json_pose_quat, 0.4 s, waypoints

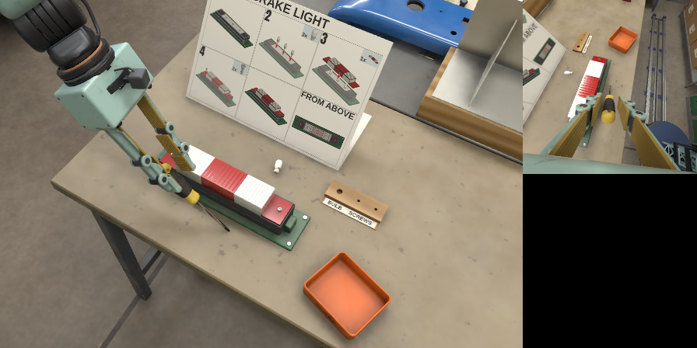R 640 -143 156, 5 -50 -86, -99 -11 0, 41. Camera 286 -509 890, 49 26 -83, 51 -86 3
{"arm": {"position": [0.640, -0.143, 0.156], "rotation": [0.175, 0.720, -0.643, 0.192], "gripper": 0.041}}

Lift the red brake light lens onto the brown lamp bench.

{"arm": {"position": [0.629, -0.057, 0.042], "rotation": [0.174, 0.720, -0.643, 0.193], "gripper": 0.031}}
